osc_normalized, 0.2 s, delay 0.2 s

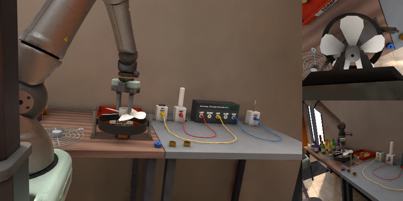R 403 -255 925, 1 0 -100, -45 -90 -1, 40. Base. Camera -460 -207 1130, 97 -18 -18, -17 -98 9

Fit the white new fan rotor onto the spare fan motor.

[0.000, 0.000, -0.093, 0.000, 0.000, 0.000, 0.46, 0.000, 0.000, 0.000]
